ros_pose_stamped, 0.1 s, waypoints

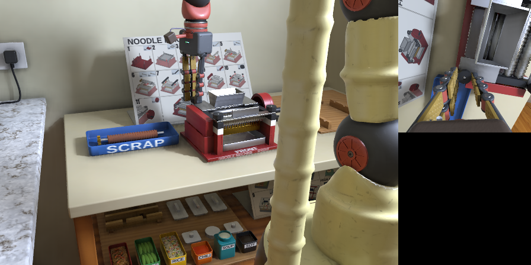R 600 116 131, -1 3 -100, -95 -31 0, 26. Camera -359 430 432, 87 -30 -38, -32 -95 0
pose: {position: {x: 0.6000, y: 0.1159, z: 0.1310}, orientation: {x: -0.810, y: 0.586, z: 0.012, w: 0.007}}
gripper: {position: 0.0260}

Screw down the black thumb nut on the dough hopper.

pose: {position: {x: 0.6011, y: 0.1096, z: 0.1302}, orientation: {x: -0.720, y: 0.694, z: 0.006, w: -0.001}}
gripper: {position: 0.0211}
